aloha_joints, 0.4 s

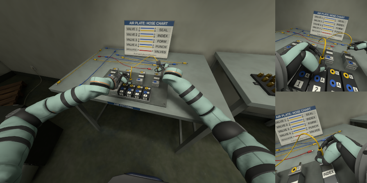R joints 67 23 -33 82 24 -69 132, 733 -25 88, 57 65 -50, 78 -63 6, 3, tips 15 28 90, 16 49 91, 5 38 53. L joints 57 59 -40 119 46 -65 135, 600 117 85, 37 -73 -57, -91 -42 -4, 3, tips 15 -27 90, 15 -48 92, 5 -38 52. Torso joints 166. Base. Head 9 33. Camera 201 14 420, 68 12 -72, 14 -99 -3
[0.998, 1.034, -0.706, 2.074, 0.795, -1.130, 2.359, 0.03, 0.015, -0.027, 0.090, 0.015, -0.048, 0.092, 0.005, -0.038, 0.052, 1.177, 0.402, -0.584, 1.431, 0.414, -1.207, 2.310, 0.04, 0.015, 0.028, 0.090, 0.016, 0.049, 0.091, 0.005, 0.038, 0.053, 0.166, 0.000, 0.000, 0.000, 0.149, 0.581]

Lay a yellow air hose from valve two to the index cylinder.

[0.956, 1.021, -0.699, 2.070, 0.739, -1.087, 2.359, 0.00, 0.015, -0.033, 0.088, 0.016, -0.042, 0.088, 0.005, -0.038, 0.052, 1.154, 0.395, -0.594, 1.424, 0.364, -1.167, 2.319, 0.00, 0.015, 0.034, 0.087, 0.016, 0.043, 0.088, 0.005, 0.038, 0.053, 0.166, 0.000, 0.000, 0.000, 0.149, 0.581]
